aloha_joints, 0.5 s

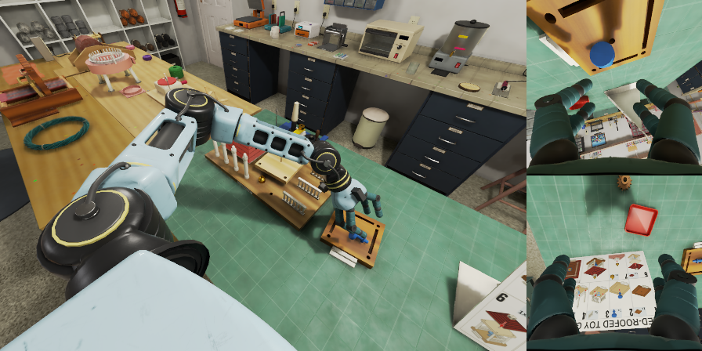R joints 150 80 -126 113 -72 108 123, 380 -370 319, 0 0 -100, 0 100 0, 112, tips 19 -66 131, 19 66 131, -19 66 131, -19 -66 131. L joints 87 48 -106 103 -71 34 32, 494 45 117, 15 -67 -73, 97 -5 25, 56, tips 18 36 131, 19 -36 131, -19 -36 131, -19 36 131. Torso joints 758. Base. Camera 111 53 597, 49 46 -74, 68 -73 0
[1.527, 0.831, -1.847, 1.801, -1.239, 0.597, 0.563, 0.50, 0.018, 0.036, 0.131, 0.019, -0.036, 0.131, -0.019, -0.036, 0.131, -0.019, 0.036, 0.131, 2.616, 1.388, -2.197, 1.964, -1.254, 1.879, 2.140, 1.00, 0.019, -0.066, 0.131, 0.019, 0.066, 0.131, -0.019, 0.066, 0.131, -0.019, -0.066, 0.131, 0.758, 0.000, 0.000, 0.000]

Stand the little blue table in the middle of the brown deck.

[1.393, 0.901, -1.765, 1.801, -1.059, 0.500, 0.549, 0.50, 0.018, 0.036, 0.131, 0.019, -0.036, 0.131, -0.019, -0.036, 0.131, -0.019, 0.036, 0.131, 2.615, 1.387, -2.197, 1.965, -1.255, 1.879, 2.140, 1.00, 0.019, -0.066, 0.131, 0.019, 0.066, 0.131, -0.019, 0.066, 0.131, -0.019, -0.066, 0.131, 0.757, 0.000, 0.000, 0.000]
